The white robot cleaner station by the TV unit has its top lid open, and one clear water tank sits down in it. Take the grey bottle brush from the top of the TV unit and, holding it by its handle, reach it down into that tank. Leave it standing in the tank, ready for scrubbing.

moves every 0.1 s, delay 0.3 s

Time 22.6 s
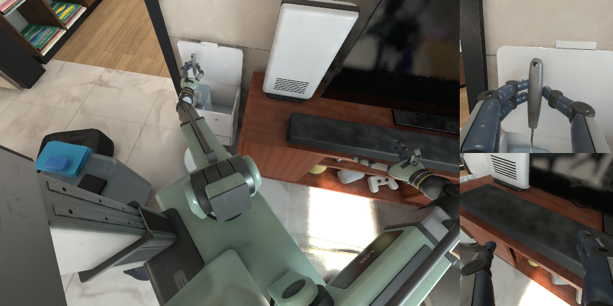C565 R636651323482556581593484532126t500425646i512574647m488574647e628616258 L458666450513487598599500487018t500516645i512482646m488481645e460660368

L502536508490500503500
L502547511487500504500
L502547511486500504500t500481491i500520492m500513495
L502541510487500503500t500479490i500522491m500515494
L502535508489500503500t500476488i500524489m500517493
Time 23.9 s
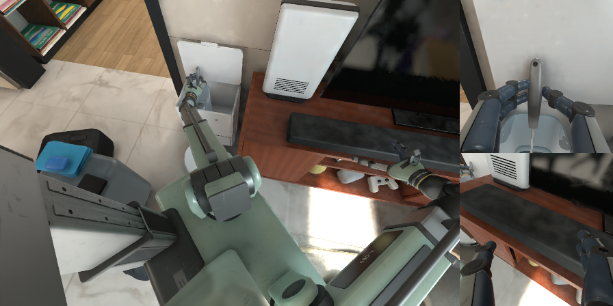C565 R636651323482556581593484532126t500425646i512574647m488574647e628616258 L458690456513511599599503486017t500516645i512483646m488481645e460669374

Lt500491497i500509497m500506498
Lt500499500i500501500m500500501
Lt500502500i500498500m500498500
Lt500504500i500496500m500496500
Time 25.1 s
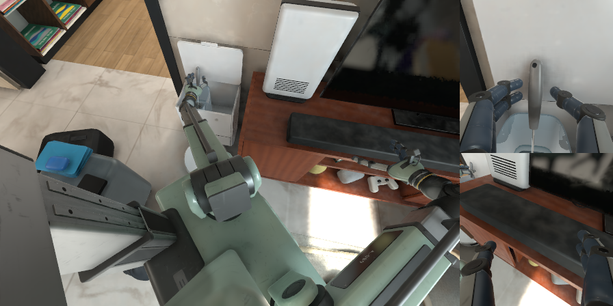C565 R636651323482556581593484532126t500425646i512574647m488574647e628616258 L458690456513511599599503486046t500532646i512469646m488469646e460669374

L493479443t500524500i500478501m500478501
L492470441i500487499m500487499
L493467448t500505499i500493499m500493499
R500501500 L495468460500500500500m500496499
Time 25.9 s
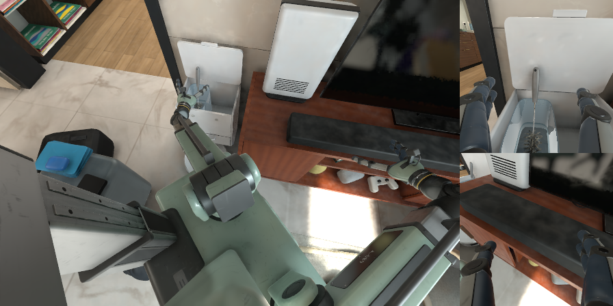C565 R636651324482556581593484532126t500425646i512574647m488574647e628616258 L454676428513511599599503486126t500575646i512426647m488426647e459655347

hold
hold
hold
hold
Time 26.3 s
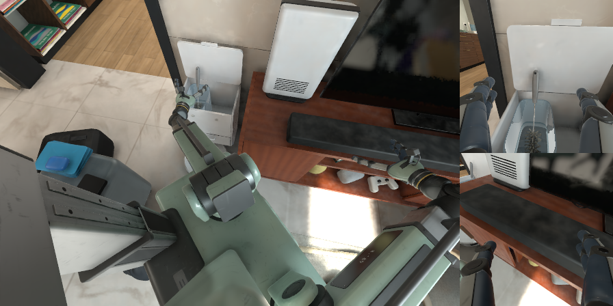C565 R636651324482556581593484532126t500425646i512574647m488574647e628616258 L454674426513511599599503486126t500575645i512426647m488426647e459653346

hold
hold
hold
hold
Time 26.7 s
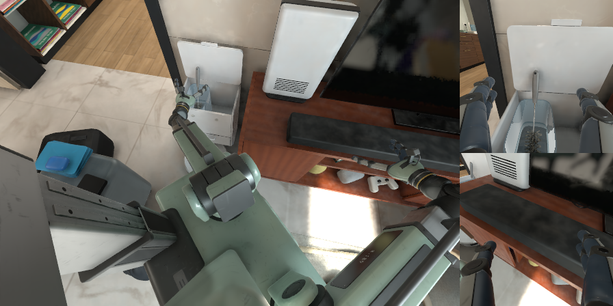C565 R636651324482556581593484532126t500425646i512574647m488574647e628616258 L454674426513511599599503486126t500575645i512426647m488426647e459653346

hold
hold
hold
hold
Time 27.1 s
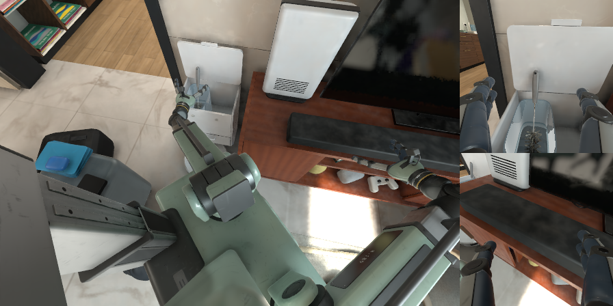C565 R636651324482556581593484532126t500425646i512574647m488574647e628616258 L454674426513511599599503486126t500575645i512426647m488426647e459653346

hold
hold
hold
hold
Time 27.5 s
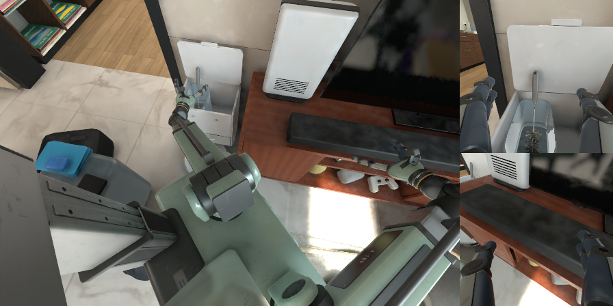C565 R636651324482556581593484532126t500425646i512574647m488574647e628616258 L454674426513511599599503486126t500575645i512426647m488426647e459653346

done
